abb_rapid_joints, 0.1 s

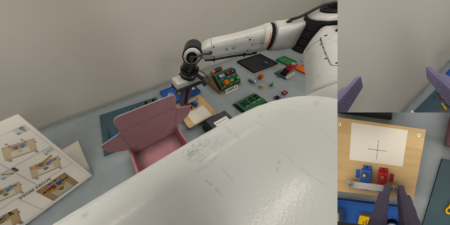R joints 105 60 -118 111 -89 73 -129, 423 -297 64, 0 0 -100, 4 100 0, 15. L joints 36 73 28 121 -73 78 -1, 407 295 513, 77 -58 -28, -63 -77 -13, 128. Torso joints 390. Base. Head -30 54. Camera 133 -37 509, 50 -30 -81, -51 -86 0
T_ROB_R: MoveAbsJ [104.6,59.9,-117.9,110.8,-88.6,73.1,-128.8], vmax, fine, tool0;
T_ROB_R: g_MoveTo 15.2;
T_ROB_L: MoveAbsJ [35.5,73.0,28.4,121.4,-72.7,78.4,-0.5], vmax, fine, tool0;
T_ROB_L: g_MoveTo 128.0;
Set_torso [390.3];
Set_base [0.0,0.0,0.0];
Set_head [-30.4,54.2];

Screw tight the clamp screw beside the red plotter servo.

T_ROB_R: MoveAbsJ [104.6,59.9,-117.8,110.9,-88.6,73.1,-129.1], vmax, fine, tool0;
T_ROB_R: g_MoveTo 0.2;
Set_base [-0.2,0.0,0.0];
